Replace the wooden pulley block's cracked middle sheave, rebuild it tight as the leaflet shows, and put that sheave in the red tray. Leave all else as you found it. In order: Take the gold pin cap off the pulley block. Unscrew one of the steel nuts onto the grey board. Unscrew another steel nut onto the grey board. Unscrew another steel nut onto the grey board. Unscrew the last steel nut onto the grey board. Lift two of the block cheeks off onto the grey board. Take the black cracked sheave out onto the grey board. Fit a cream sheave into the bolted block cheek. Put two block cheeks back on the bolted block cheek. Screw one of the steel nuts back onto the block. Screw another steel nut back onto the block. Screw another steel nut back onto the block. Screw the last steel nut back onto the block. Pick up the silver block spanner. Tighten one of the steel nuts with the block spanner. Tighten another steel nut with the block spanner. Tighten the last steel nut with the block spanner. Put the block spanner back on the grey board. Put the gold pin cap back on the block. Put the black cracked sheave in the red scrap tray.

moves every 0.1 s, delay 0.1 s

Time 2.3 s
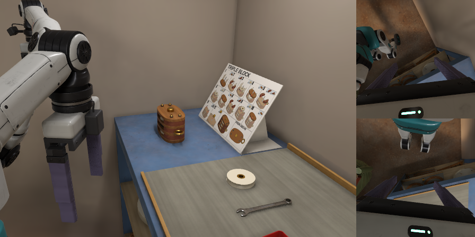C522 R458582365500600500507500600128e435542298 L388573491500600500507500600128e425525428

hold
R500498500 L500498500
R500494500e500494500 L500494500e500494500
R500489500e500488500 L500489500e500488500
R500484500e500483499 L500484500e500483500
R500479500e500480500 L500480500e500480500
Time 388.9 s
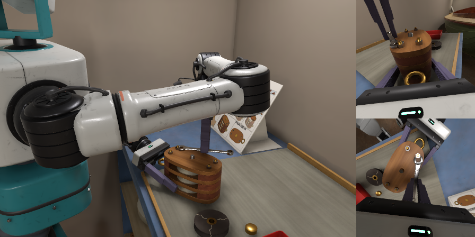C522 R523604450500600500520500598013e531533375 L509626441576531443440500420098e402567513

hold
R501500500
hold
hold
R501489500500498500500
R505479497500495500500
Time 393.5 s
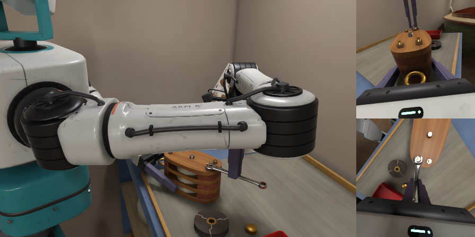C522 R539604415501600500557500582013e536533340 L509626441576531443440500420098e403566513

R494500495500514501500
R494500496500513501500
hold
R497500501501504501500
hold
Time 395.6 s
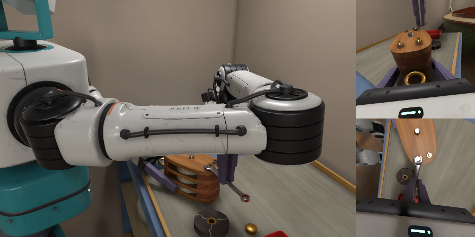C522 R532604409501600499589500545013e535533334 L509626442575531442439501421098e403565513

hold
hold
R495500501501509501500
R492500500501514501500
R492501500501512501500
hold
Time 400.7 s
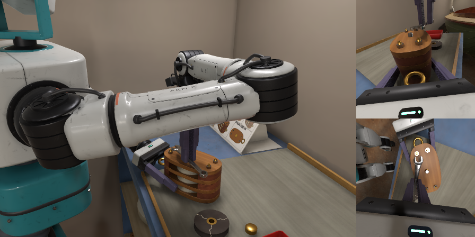C522 R509599427500600500588500547013e535528356 L509626442577531444441501419098e402568513

R498511499
R497512501
R496509504
R493505508
R492501509
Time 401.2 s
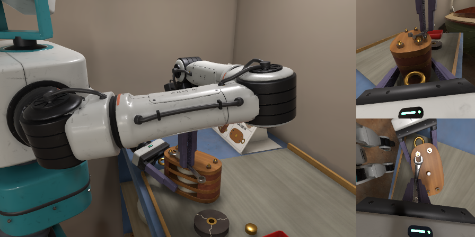C522 R508604428500600500588500547013e535530359 L509626442577531444441501419098e402568513

R495500505
hold
R500500500
hold
R499499500500502500500
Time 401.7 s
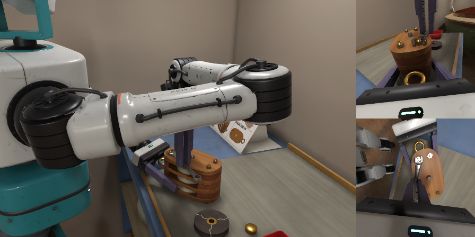C522 R506604430500600500588500547013e535530361 L509626442577531444441501419098e402568513

R491499497500513500500
R483500494500526500500
R479500495500532500500
R478500497500532501500
R478500500500532501500e497493510
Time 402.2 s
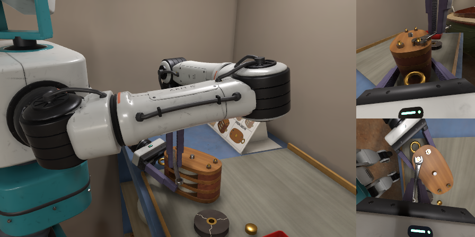C522 R497604427501600500600499503013e534529363 L509626442577531444441501419098e402567513

R478500503500533501500
R479500505500533501500
R480500507501531501500
R484500508501526501500
R488499507501519501500
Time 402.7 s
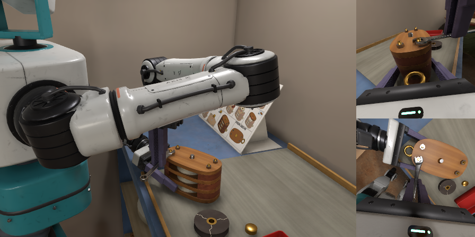C522 R487604430501600500585499447013e532526371 L509626442577531444441501420098e402567513

R494499504500510501500
hold
R499500501501500500500
R499500501501500500500
hold
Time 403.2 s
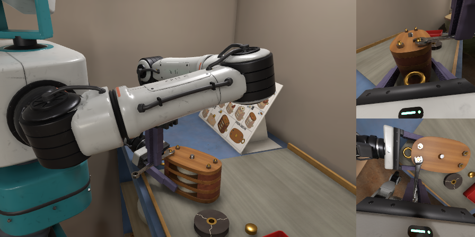C522 R485604431500600500579500439013e531526372 L509626442576531443440501420098e402567513

R499499501500500500500
R497499502500504500500
R495500504501509500500
R494500505501511500500
R495499505500510500500
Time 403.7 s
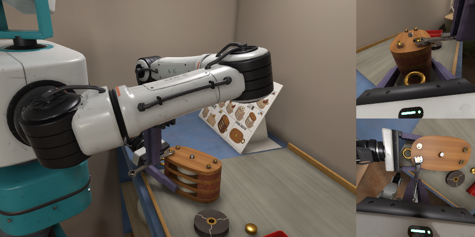C522 R484604432500600500572500430013e530525374 L509626442576531443440501420098e402567513

R497499503500506500500
hold
hold
hold
R498500503500505500500
R496500505500510500500
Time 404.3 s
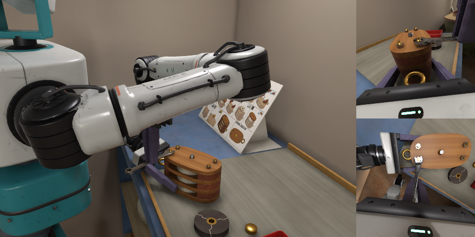C522 R483604433500600500567500426013e530525376 L509626442576531443440501420098e402567513

R495500506501511500500
R496500506501510500500
R497499504500507500500
hold
hold
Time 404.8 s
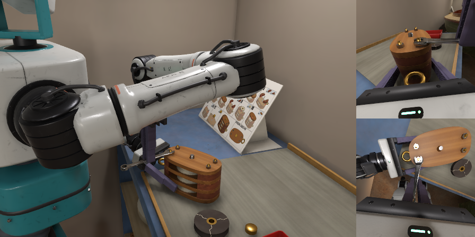C522 R481604435500600499554500416013e528525379 L509626442576531443440501420098e402567513

hold
hold
R498500503501505500500
R497500506501510500500
R496500507500512500500
R497500507500511500500
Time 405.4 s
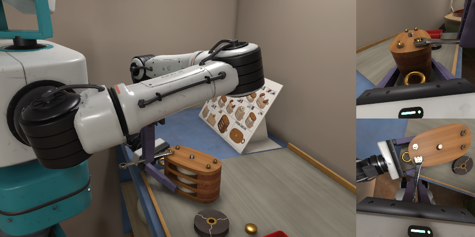C522 R480604437500600500546500411013e527525381 L509626442576531443440500420098e402566513

R498500505e497496504
hold
R500500501501501500500
hold
hold
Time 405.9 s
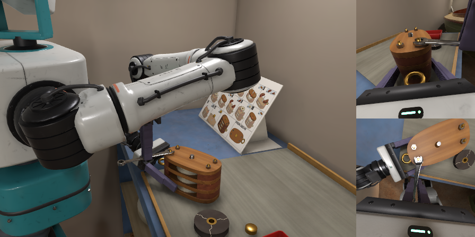C522 R479604438500600500539500408013e527524382 L509626442576531443440501420098e402566513

R499500504500506500500
R498500507500511500500
R498500506500508500500
hold
hold
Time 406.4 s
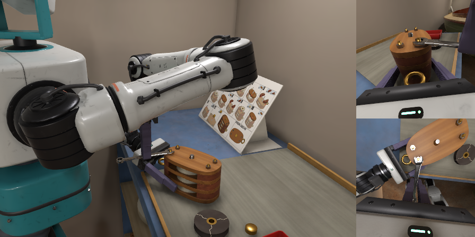C522 R478604440500600499529499404013e526523383 L509626442576531443440500420098e403566513

hold
R499500505501506500500
R498500508501511500500
R499500506500509500500
hold
hold
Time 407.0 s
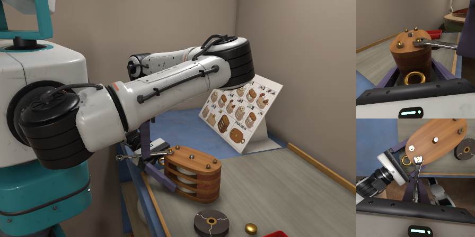C522 R478604442500600499519499402013e525523385 L509626442576531443440500420098e403566513

hold
R500500505501506500500
R499500508501511500500
R500500506501509500500
hold
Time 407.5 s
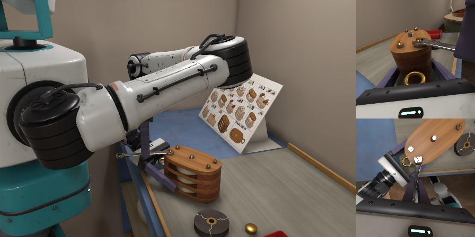C522 R477604444500600499509499400013e524523386 L509626442576531443440500420098e403566513

hold
R500500505501506500500
R500500508501511500500
R500500506500508500500
hold
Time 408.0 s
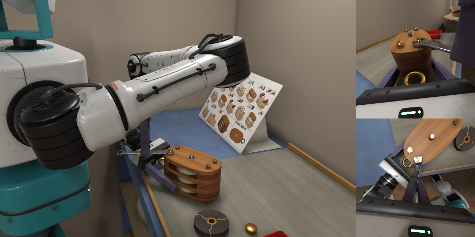C522 R477604445500600499499499400013e523523388 L509626442576531443440500420098e403566513

hold
R501499498501497501500
R501499496501493501500
R501500497500494500500
R501500499500497499500
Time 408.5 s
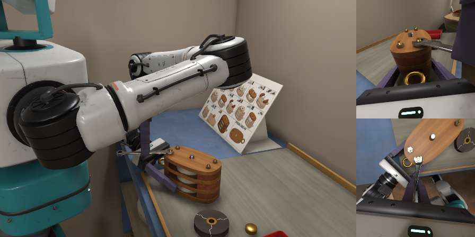C522 R477604444499600500505500400013e524523386 L509626442576531443440500420098e402566513

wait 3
R501500500
hold
R500500500
R498500499
R495500498
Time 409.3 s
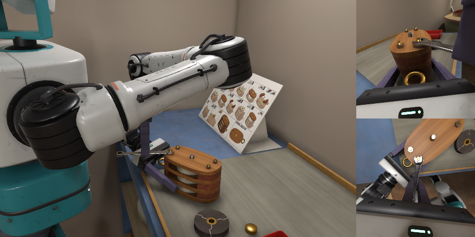C522 R477604444500600500506500400013e524523386 L509626442576531443440500420098e402567513

R493500498
R493500498
R494499498
R495499498
R497500499
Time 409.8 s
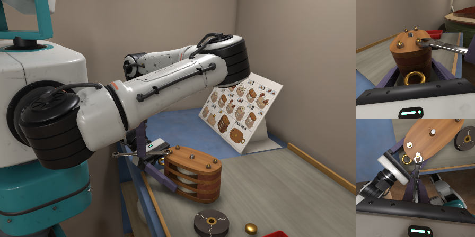C522 R474604443500600500506500400013e523523388 L509626442576531444440500420098e402567513

hold
hold
hold
R503500488500486500500
R506499476500471500500
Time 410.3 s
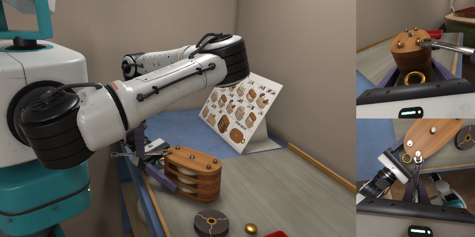C522 R474604441500600500515500401013e524523386 L509626442577531444441500420098e402567513

R509499473500466500500
R513500476499466500500
R517500478499466500500
R519500480500465500500
R521500483500465500500e509502474
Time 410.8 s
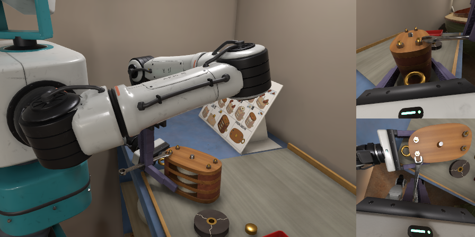C522 R482604428500600501572501431013e531525372 L509626442577531444441500420098e402567513

R521500487499468500500
R514500493499480500500
hold
hold
hold
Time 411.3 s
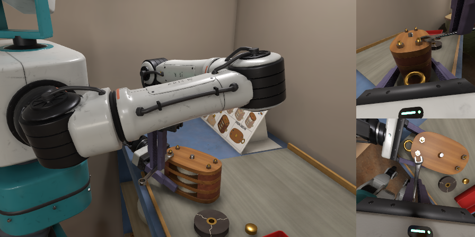C522 R488604424500600500590500456013e533526366 L509626442577531444441500420098e402567513

R501500504
R501500508
R501500510
R501500509
R501500506501500500500
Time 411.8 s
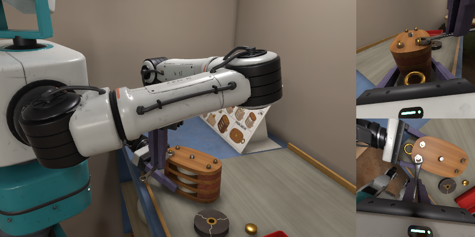C522 R488604428500600499590500456013e532526368 L509626442577531444441500420098e402567513

hold
hold
R497500502500505500500
R494500503500511500500
R493500504500512500500
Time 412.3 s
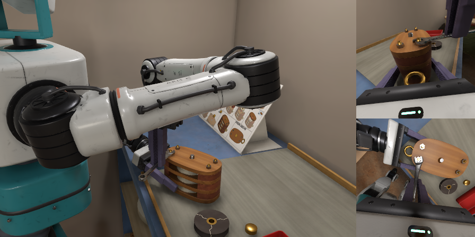C522 R487604429500600500586500449013e532526370 L509626442577531444440500420098e402567513

R493499504500512501500
R495499503500509501500
hold
hold
R496499503500506501500
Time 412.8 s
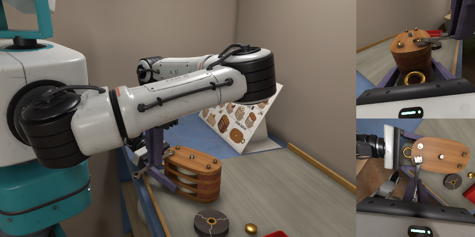C522 R486604430500600500580500440013e531526372 L509626442576531443440500420098e402567513

R494499504500511500500
R493499505500512500500
R494499505500512501500
R496499504500508501500
hold
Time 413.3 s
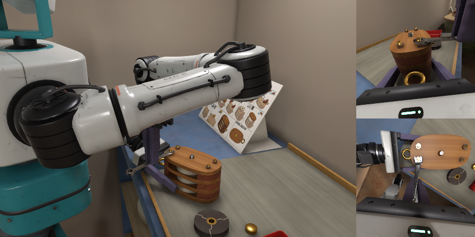C522 R483604432500600499569499428013e530525375 L509626442576531443440500420098e403566513

hold
R497500503501507501500
R495500506501512500500
R496499505500510500500
R498499502
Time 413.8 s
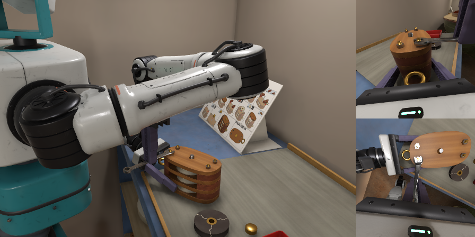C522 R482604434501600499561499421013e529525377 L509626442576531443439500420098e403566513

hold
hold
R497499504501507501500
R495499506501512501500
R496500505501509500500
hold
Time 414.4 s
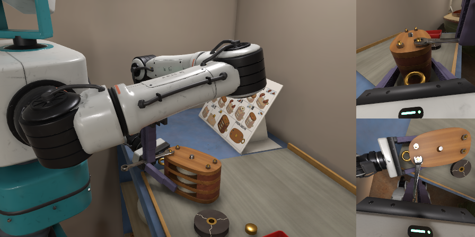C522 R481604435500600499553499415013e528525379 L509626442576531442439500420098e403565513

hold
R498499504500508501500
R496499507500512501500
R497500505501510500500
hold
